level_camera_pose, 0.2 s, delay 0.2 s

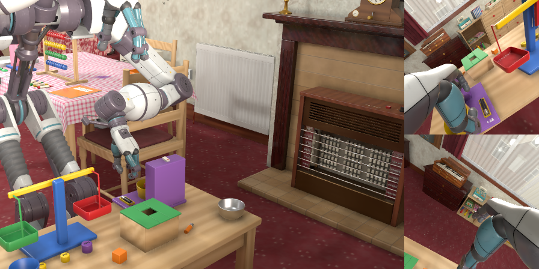R -176 182 1074, 0 100 0, 71 0 -70, 119, tips 21 -14 152, 30 130 154, 6 130 155. L -233 681 1478, 4 100 -5, -65 6 75, 29, tips 24 -24 133, 24 -92 135, 8 -54 93. Camera 784, 1 33 94, 100 -3 0
R456545518500600500571500430119t500500500i500500500m500500500 L442670619504600495435506575029t500500500i500500500m500500500

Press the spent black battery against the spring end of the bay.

L442677618513599497434511575029m501500500
